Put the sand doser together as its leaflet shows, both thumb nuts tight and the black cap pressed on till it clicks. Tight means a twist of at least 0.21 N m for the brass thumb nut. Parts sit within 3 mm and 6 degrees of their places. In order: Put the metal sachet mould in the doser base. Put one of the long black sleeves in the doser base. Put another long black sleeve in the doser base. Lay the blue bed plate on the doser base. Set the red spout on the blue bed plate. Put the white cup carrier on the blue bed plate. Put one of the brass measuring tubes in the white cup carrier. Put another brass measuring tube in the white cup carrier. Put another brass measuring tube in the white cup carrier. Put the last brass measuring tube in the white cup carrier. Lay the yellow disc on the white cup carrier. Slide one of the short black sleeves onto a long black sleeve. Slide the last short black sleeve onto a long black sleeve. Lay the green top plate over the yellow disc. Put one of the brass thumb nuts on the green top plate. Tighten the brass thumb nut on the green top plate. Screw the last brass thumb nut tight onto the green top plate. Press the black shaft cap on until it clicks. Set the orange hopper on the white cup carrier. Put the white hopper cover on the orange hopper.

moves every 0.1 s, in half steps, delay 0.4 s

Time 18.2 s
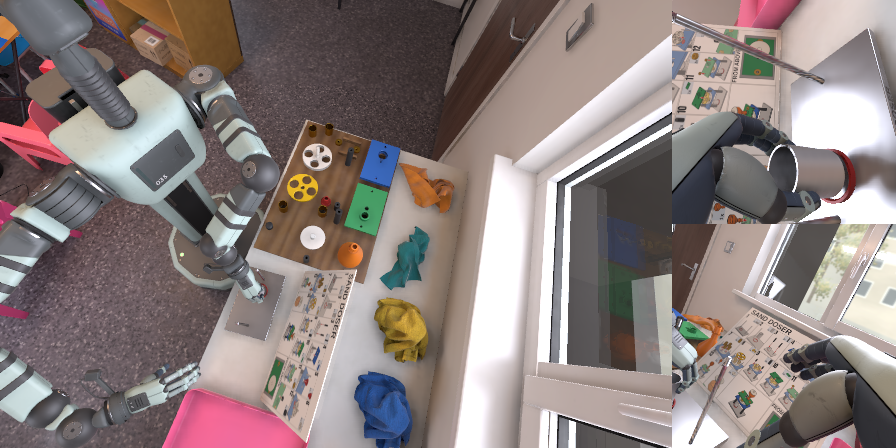C569 R425712229542575551586450502081t513490603i518589604m503590605r489590602e341658249 L462752283523597510458500591039t513487605i520435605m505436605r491464547e472662340

R498496506 L502498504
hold
hold
L502506501499500502500
L503512502498500503500
L503512502
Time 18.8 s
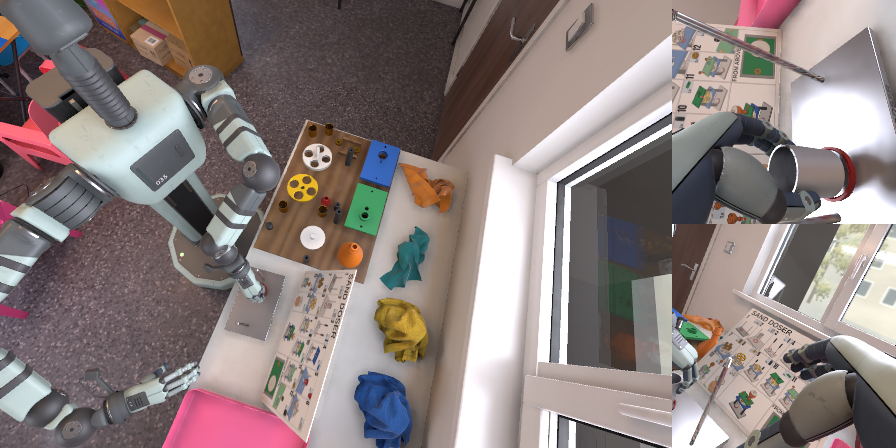C569 R425712229542575551586450502081t513490603i518589604m503590605r489590602e341658249 L463752283523597510458500591039t513487605i520435605m505436605r491464547e472662340

L500508503
L499508502
L499508502
hold
hold
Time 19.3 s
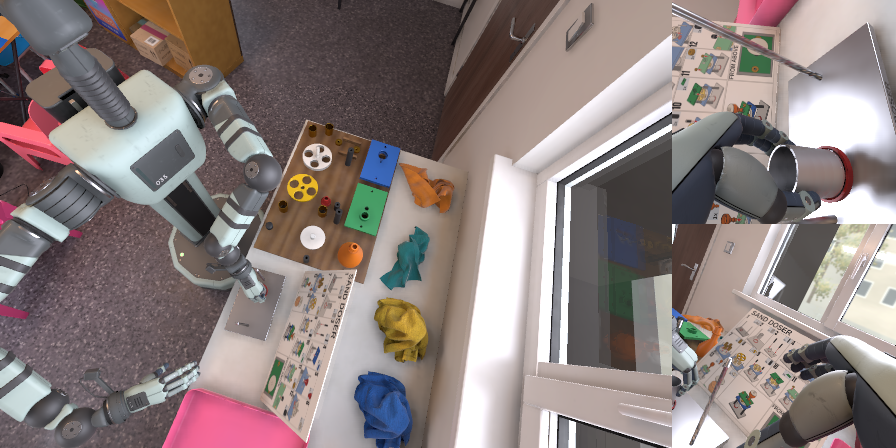C569 R425712229542575551586450502081t513490603i518589604m503590605r489590602e341658249 L464754283522597510458500591039t513487605i520435605m505436605r491464547e473663341

hold
Lt501491499i499504500m500504499
Lt500499500i500500501m500501500
Lt500501500i500499500m500499500
hold
Lt500501500i500499499m500499500
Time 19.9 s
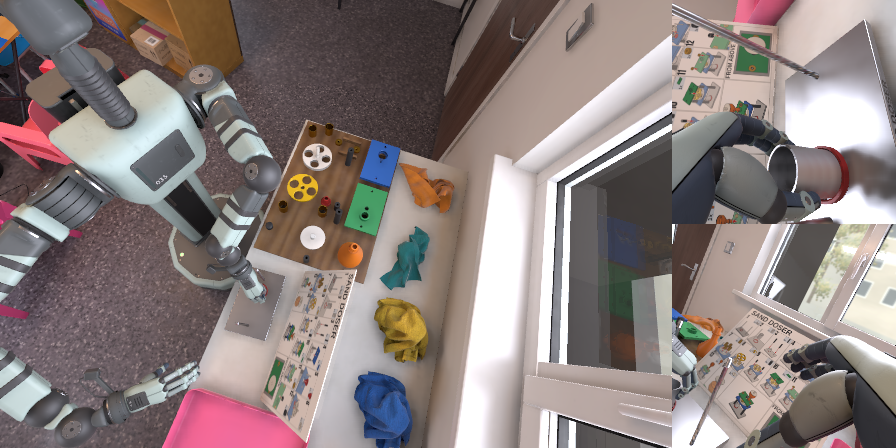C569 R425712229542575551586450502081t513490603i518589604m503590605r489590602e341658249 L463755283522597509458501591041t513488605i520434606m505436606r491464547e473664340

Li500499500m500499500
Lt500505500i500495500m500495500
Lt500506500i500494500m500493500r500501504
Lt500504500
Lr500501505
L500486503r500501505
L500464503
L500440503r500500503
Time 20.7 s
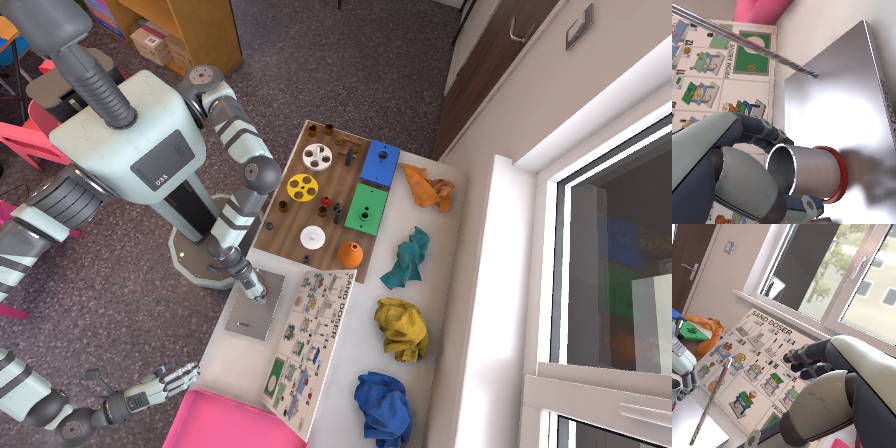C569 R425712229542575551586450502081t513490603i518589604m503590605r489590602e341658249 L463756283522597510458501591050t513493605i520430606m505430606r491465548e473664340

L500418503502500501500
L500402503e508442513
L500396503
L507396508
L515398516499502502500
